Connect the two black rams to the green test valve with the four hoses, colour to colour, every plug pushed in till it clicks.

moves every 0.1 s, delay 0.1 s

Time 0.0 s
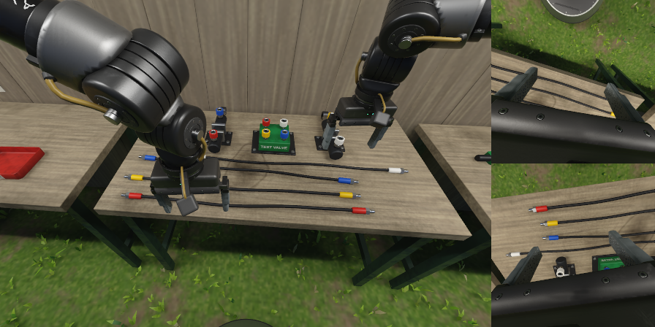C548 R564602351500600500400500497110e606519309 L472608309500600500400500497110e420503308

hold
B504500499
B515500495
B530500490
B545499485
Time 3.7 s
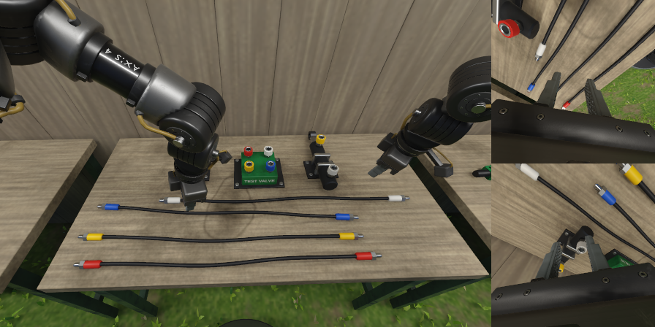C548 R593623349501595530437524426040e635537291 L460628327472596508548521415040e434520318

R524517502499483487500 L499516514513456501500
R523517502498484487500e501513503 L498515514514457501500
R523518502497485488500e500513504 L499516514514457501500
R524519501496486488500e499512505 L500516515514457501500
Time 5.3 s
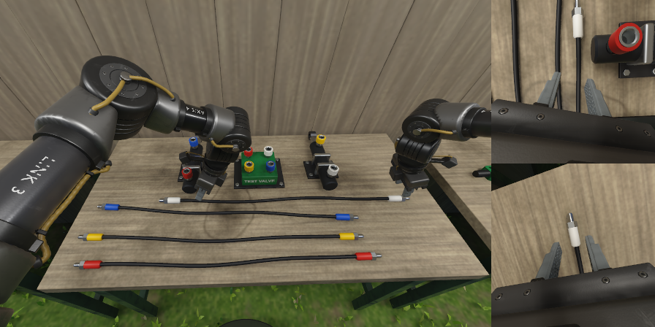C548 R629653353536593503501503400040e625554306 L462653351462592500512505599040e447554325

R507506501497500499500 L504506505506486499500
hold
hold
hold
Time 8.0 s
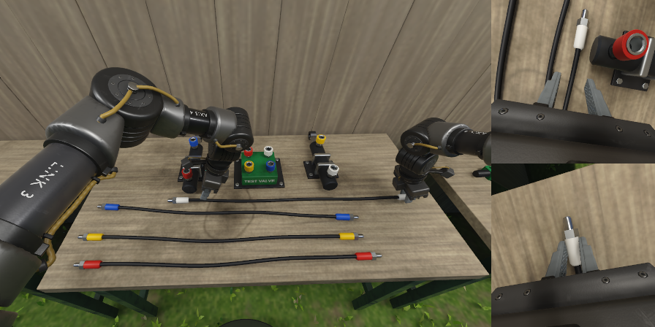C548 R644666353538593500501500400020e626566305 L463655352462593500500500600040e448557325

R547497498
R540498498
R531498499
R516499499
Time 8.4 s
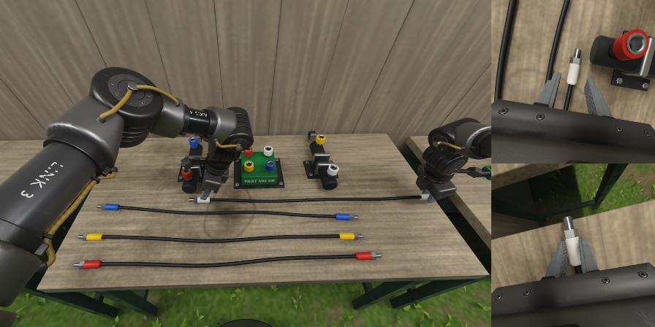C548 R660665352538593501501500400020e629568301 L463655352462593500500500600040e448556325

hold
R500499499
hold
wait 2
L500512500
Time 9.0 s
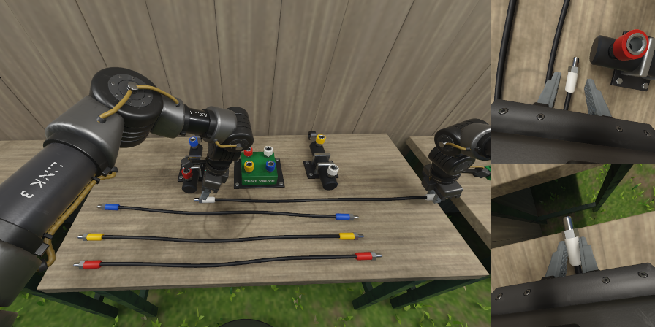C548 R662665352538593501501500400020e630568301 L463655352462593500500500600040e448557325

L500524501501499500500
L500532501
L499529502
L500522501
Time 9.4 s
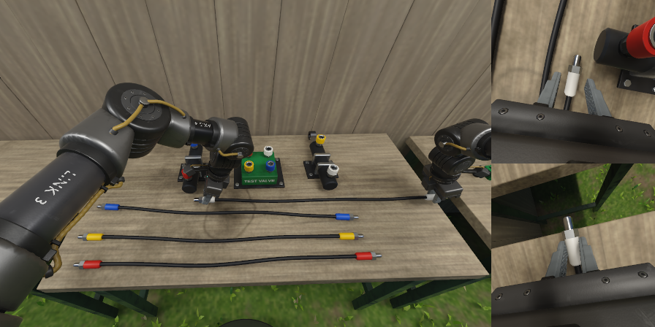C548 R662665352538593501501500400020e630568300 L463665353462593500499500600040e450565324

L500514500
L500506500
hold
hold
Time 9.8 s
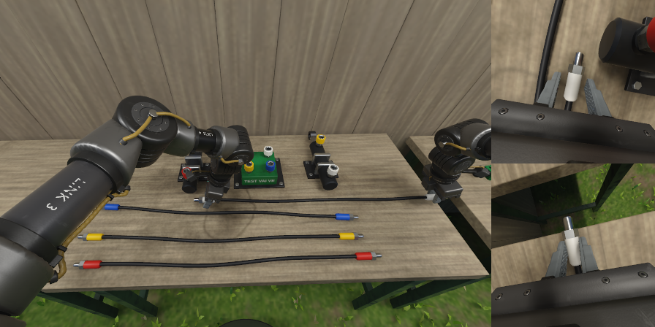C548 R662665352538593501501500400020e630568301 L464669353462593500499499600040e451568324

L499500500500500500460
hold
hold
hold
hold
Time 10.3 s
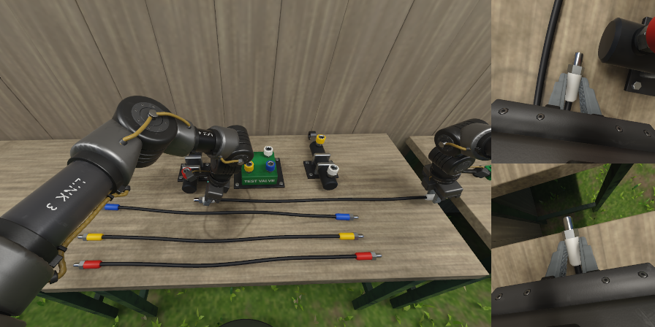C548 R662665352538593501501500400020e630568301 L463669353462593500499499600020e451568324

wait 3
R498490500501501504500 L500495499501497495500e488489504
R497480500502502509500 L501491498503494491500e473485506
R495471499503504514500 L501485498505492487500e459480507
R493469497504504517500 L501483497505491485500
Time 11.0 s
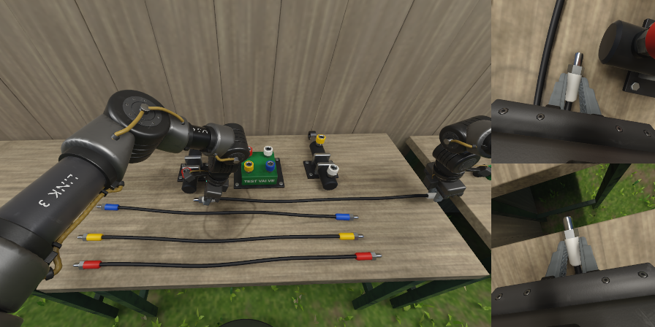C548 R661661352531595502499502400020e633564297 L463667352469595501494497600020e442563325

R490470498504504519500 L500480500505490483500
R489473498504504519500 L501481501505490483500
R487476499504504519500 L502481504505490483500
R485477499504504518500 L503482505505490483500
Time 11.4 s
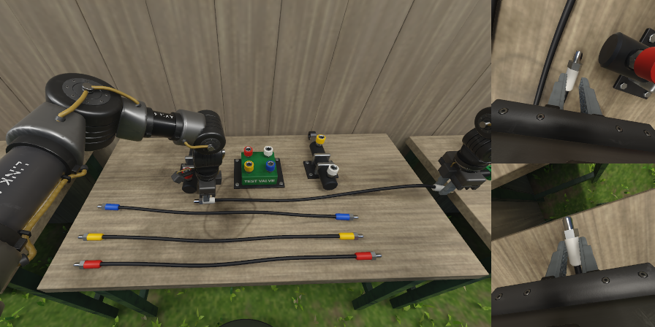C548 R657650352507600506493507400020e638559291 L464660353490599506480492598010e423558326

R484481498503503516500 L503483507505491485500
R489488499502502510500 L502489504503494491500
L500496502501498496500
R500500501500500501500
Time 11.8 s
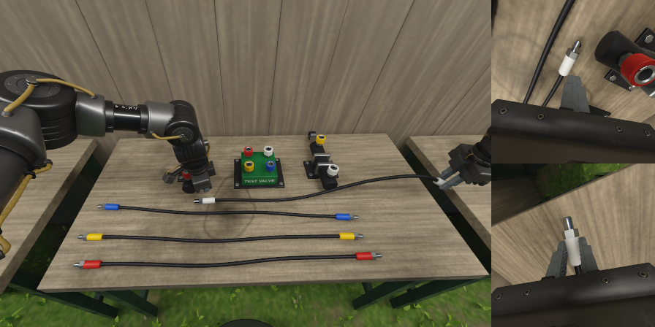C548 R652643351489599510487509401020e641558289 L465654355506599511469492595000e413557324

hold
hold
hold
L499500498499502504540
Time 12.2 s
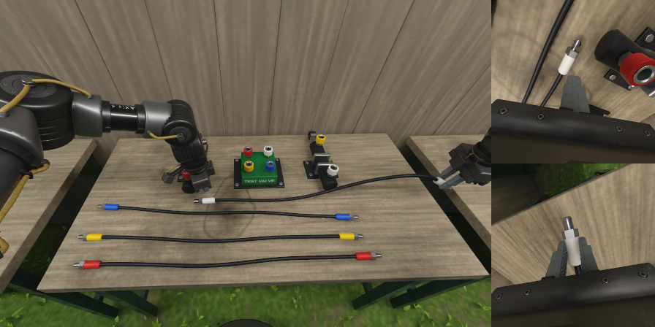C548 R652644351489599510488508401020e640558289 L465654355506599511469492595000e412557324

L499500498497504508500
L500501497495506512500
L499502497495507514500
L499504496494507515500
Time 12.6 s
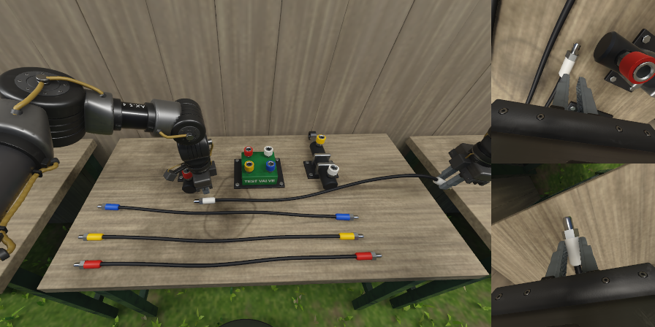C548 R652644351489599510488508401020e640558289 L465655354496600506475493597027e422556326

L498505496494507516500
L497508496494508516500
L498511497495508515500
L498515497495507514500
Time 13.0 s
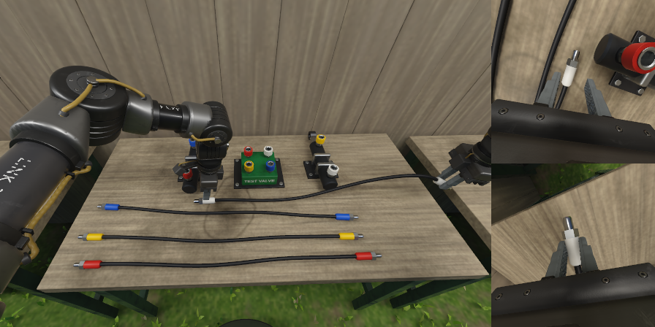C548 R652644351489599510488508401020e640558289 L464657353475597500487497599040e440558326

L498519498496505511500
L499521498498503507500
L499521500
L499517500
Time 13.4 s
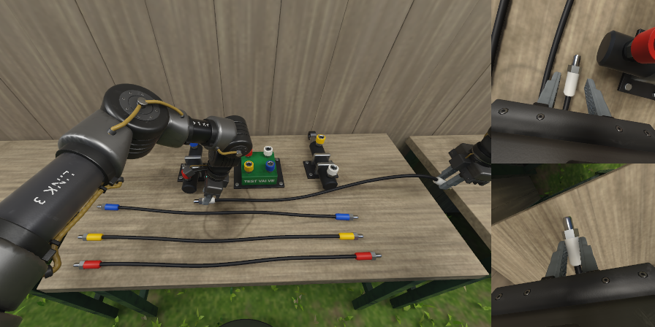C548 R652644351489599510488508401020e640558289 L463664352463593497493500600040e450566324

L499513500
hold
hold
L500500500
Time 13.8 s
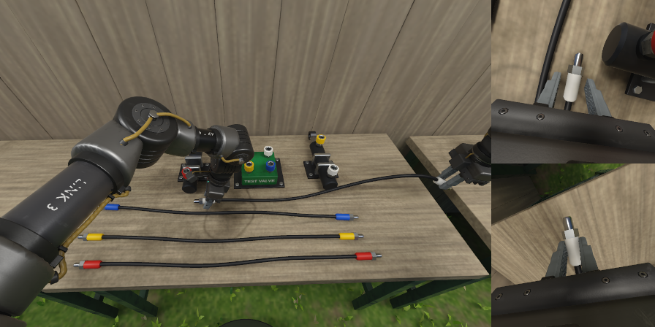C548 R652644351489599510488508401020e640558289 L463669352462593498493500600040e451568324

L500500500500500500460
hold
hold
hold
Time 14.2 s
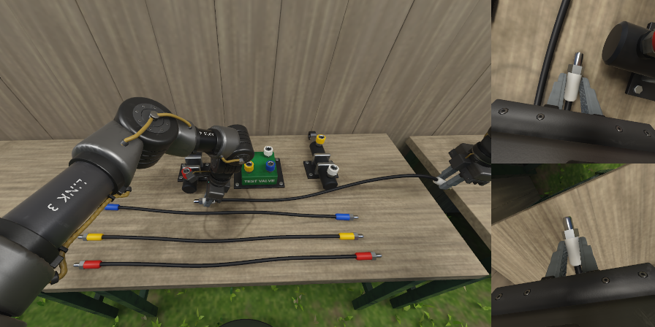C548 R652644351489599510488508401020e640558289 L464669352462593498493500600020e451569324

hold
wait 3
R499490500501501504500 L500492500501497496500
R497480499502502508500 L501483500503495491500
R494473499503504511500 L501476502506492486500e455471508
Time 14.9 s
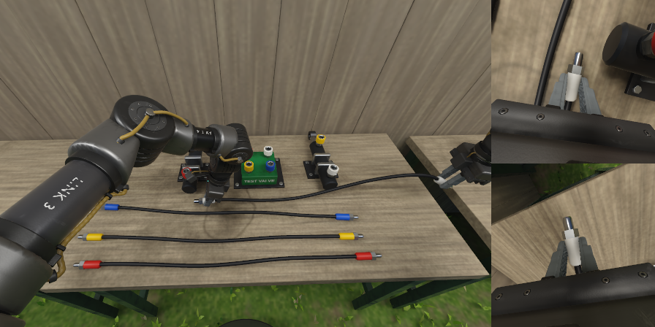C548 R652641351484598511486509401020e640556288 L464666352467594498490498599020e446565324

R490473498504504513500 L503475503507491484500
R488476498504505515500 L504476505507491482500
R487479499504504516500e506493491 L506478507506491482500
R485483499504504517500 L507481509506491482500
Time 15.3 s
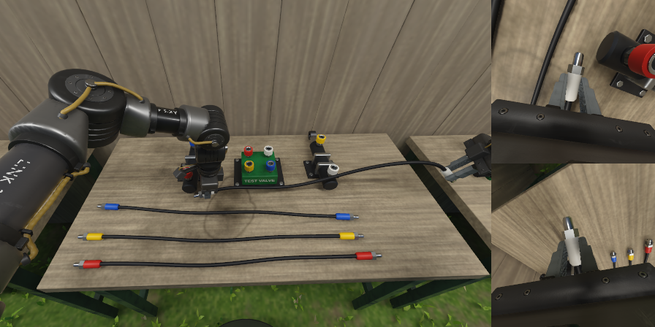C548 R648631351467593518478511403020e643554284 L466657354489599505477493597020e427557326

R481485500504504517500 L509481512507491482500
R478488500504505516500 L510482513507491482500
R476488502504504516500 L512482515507492482500
R472490503504504516500 L514482518508492482500
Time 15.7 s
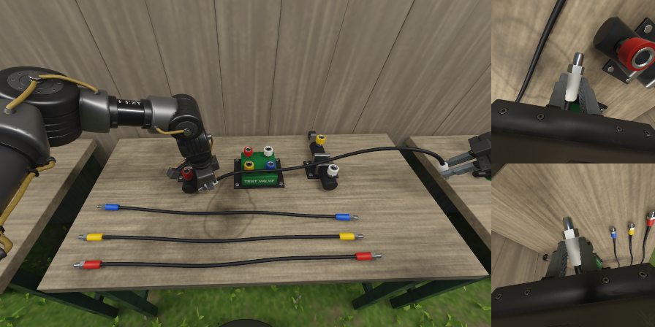C548 R640626351450583525470510405020e646556279 L470650359512598514464492593020e412556324

R468492505503504516500 L517481522509492482500
R463494507503504515500 L521480524509492483500
R460494508504504515500 L524480526509493483500
R457496509504504514500 L528480528509493483500
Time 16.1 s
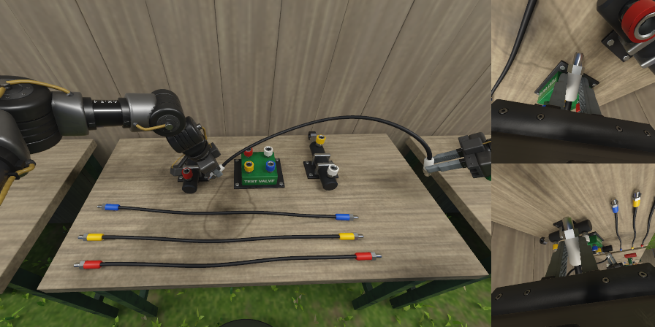C548 R626624354435570531463508407020e649561272 L478643368532591527452491587020e404558322

R455497511504505513500 L531480529510493482500
R452498512503505512500 L533480528511493483500e501512500
R450498513503505512500 L535481527511492483500
R450499514503506511500 L538481525511493483500
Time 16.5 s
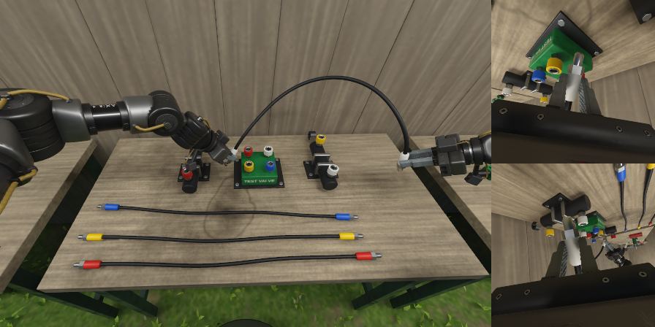C548 R608622359427557538456504410020e651566268 L490634380548577543441492581020e404563322

R451500514504507510500e499513499 L540482523511493483500
R451502514504507509500e497512503 L541485522511493483500
R450503514503507509500 L541488521511492483500
R451507515503507508500 L542494521511493483500
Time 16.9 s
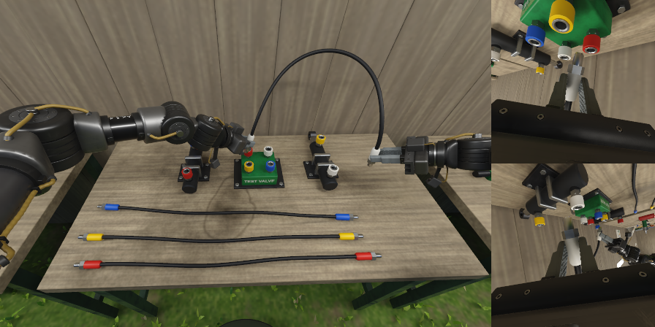C548 R589623364424545547448502415020e649572269 L506629389559557557432496573020e410573322

R452511516503507508500 L541499521511493484500
R461517513502506506500 L533509517509494488500e531534498
R473519510501504504500 L523515512507495491500e526527497
R486513505 L512512506e515517497
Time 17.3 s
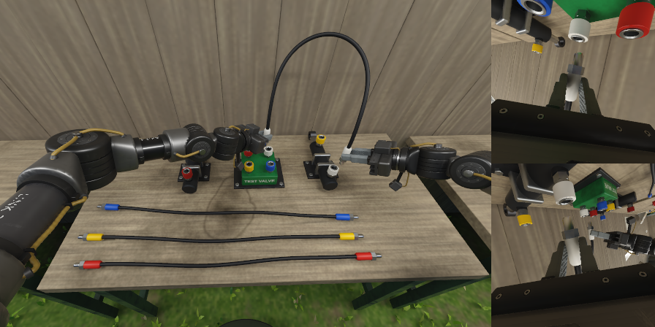C548 R573629369425538554442499419020e645581274 L519631396562539568426500567020e421585321

R495505501501501500500 Le506508498
L501500499
R500499499 L500500498
hold
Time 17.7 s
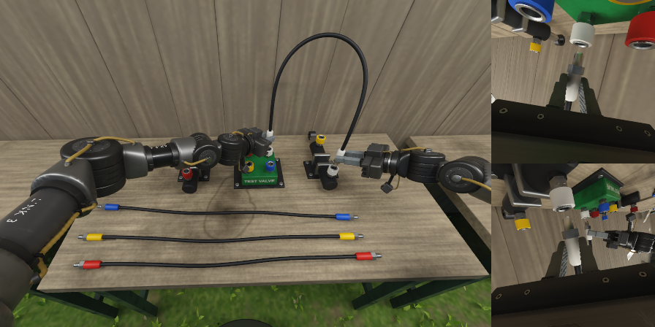C548 R572630370425537555441500419020e645582275 L520632396562537569425500567020e422587321

hold
hold
R499504501 L501504500
R500509501 L502508501
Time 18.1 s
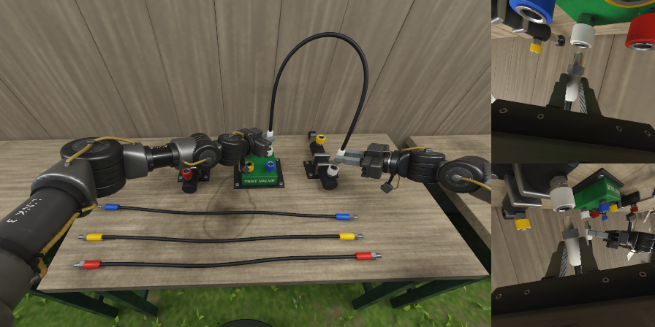C548 R572631370425537555441500419020e645582275 L520633396562538569426500567020e423588321

R500515501 L502513500
R500517501 L501515501
R499520500499500499500 L500520500499500501500
R499526501499500498500 L501526501498500501500
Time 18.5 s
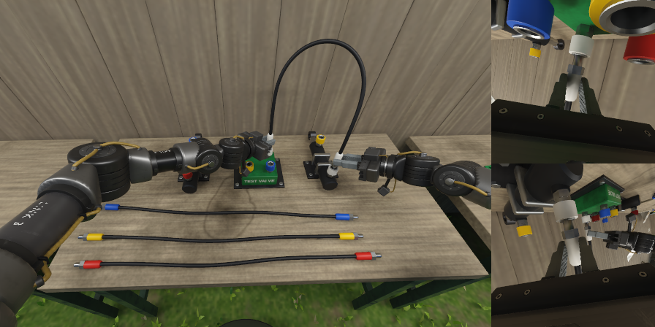C547 R572636371425537555441500419020e643585277 L521637397562537569425500567020e425591321

R499532501497500497500 L501531501497500502500e510510497
R499534501496500497500 L502530501
R499535502 L502531501495501504500
R499528502 L502528502494501504500
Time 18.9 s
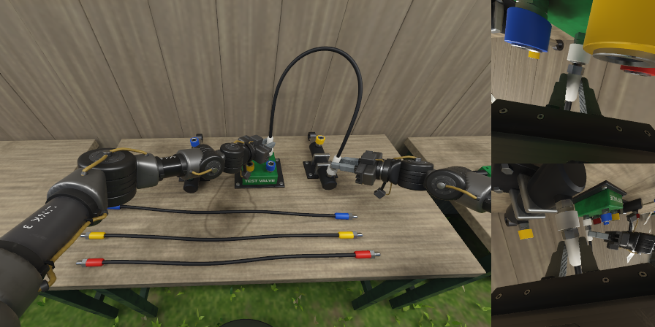C547 R573639374425536556441503420020e643588280 L521640400562535571425499566020e428594322

R500514502495500498500 L502511501495501503500
R502506507499500500500 L502507507499500500500
hold
hold
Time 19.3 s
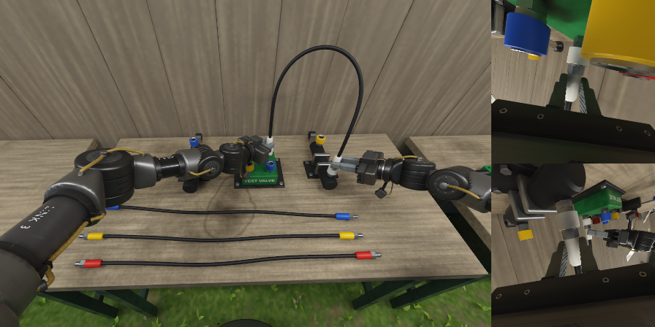C547 R573638372424535555441501419020e643587278 L521640398562535570425500566020e426594321

hold
R501506507
L502506507
R501504507499501498500 L502504507498500503500
R502503507498501497500 L502502507497500504500
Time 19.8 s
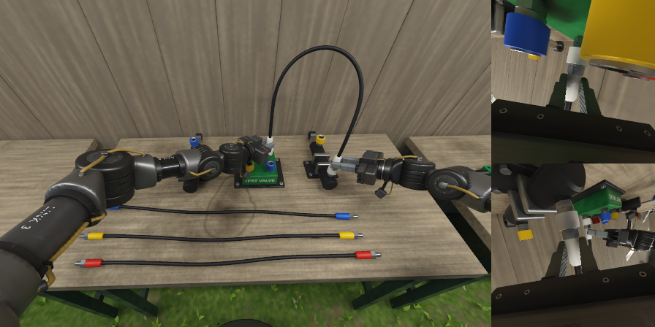C547 R572638372425536555441501419020e643587278 L521640398562535570425500566020e426594321

R502502507 L502501507
hold
hold
hold
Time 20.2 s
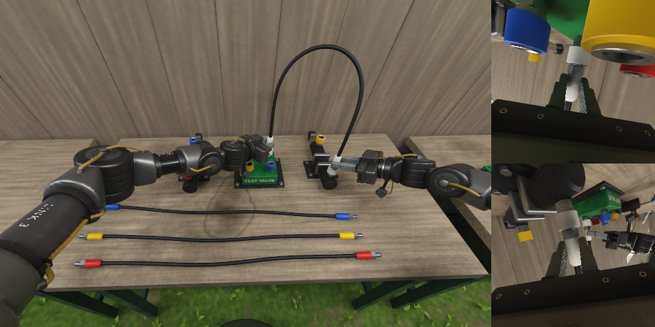C547 R572638372425537554442500419020e643586278 L521640398562538569425500567020e426592321

hold
hold
hold
hold
